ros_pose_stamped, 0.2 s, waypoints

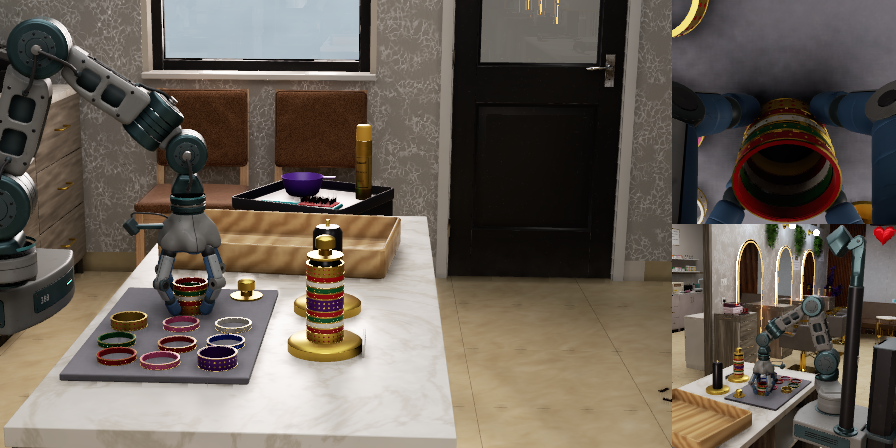R 454 -45 920, 0 0 -100, 50 87 0, 54, tips 0 -36 157, 38 0 157, 0 37 157, -35 0 157. Base. Camera 983 -1840 1494, -15 96 -23, 99 15 0
pose: {position: {x: 0.4535, y: -0.0450, z: 0.9199}, orientation: {x: -0.257, y: -0.966, z: -0.001, w: 0.000}}
gripper: {position: 0.0541}
thumb: {thumb_x: 0.0000, thumb_y: -0.0357, thumb_z: 0.1571}
index: {index_x: 0.0376, index_y: 0.0000, index_z: 0.1572}
middle: {middle_x: 0.0000, middle_y: 0.0374, middle_z: 0.1567}
ring: {ring_x: -0.0354, ring_y: 0.0000, ring_z: 0.1573}
base: {forward: 0.0000, left: 0.0000, turn_left: 0.000}

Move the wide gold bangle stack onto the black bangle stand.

pose: {position: {x: 0.4550, y: -0.0448, z: 0.9288}, orientation: {x: -0.257, y: -0.966, z: -0.001, w: 0.000}}
gripper: {position: 0.0394}
thumb: {thumb_x: 0.0000, thumb_y: -0.0282, thumb_z: 0.1548}
index: {index_x: 0.0254, index_y: 0.0000, index_z: 0.1537}
middle: {middle_x: 0.0000, middle_y: 0.0262, middle_z: 0.1532}
ring: {ring_x: -0.0230, ring_y: 0.0000, ring_z: 0.1530}
